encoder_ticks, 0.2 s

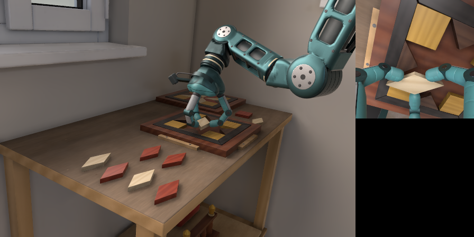R joints -11 9 99 43 -110 95, 397 135 33, -1 1 -100, 35 -94 -1, 39, tips 0 -28 136, 24 14 136, -24 14 136. Torso joints 732. Base. Camera -275 598 308, 83 -47 -30, -47 -88 8
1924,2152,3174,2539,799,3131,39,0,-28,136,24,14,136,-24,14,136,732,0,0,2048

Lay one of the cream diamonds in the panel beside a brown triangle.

1927,2158,3158,2529,799,3107,25,0,-27,136,22,13,135,-22,13,135,732,0,0,2048
